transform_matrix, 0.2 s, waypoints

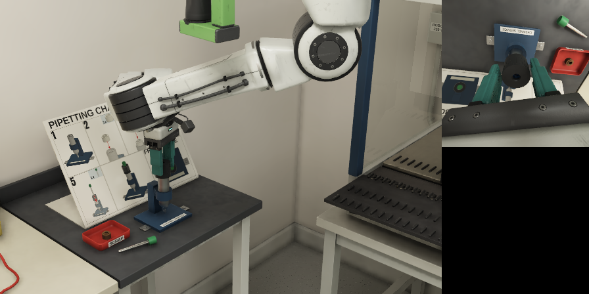R 841 3 158, 0 0 -100, -41 91 0, 48. Base. Camera -357 832 840, 70 -60 -40, -65 -76 0
matrix: -0.914 -0.406 0.002 0.841 -0.406 0.914 0.000 0.003 -0.002 -0.001 -1.000 0.158; gripper: 0.048
base: 0.000 0.000 0.000

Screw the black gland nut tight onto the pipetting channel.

matrix: -0.576 -0.818 0.000 0.841 -0.818 0.576 0.001 0.003 -0.001 0.000 -1.000 0.158
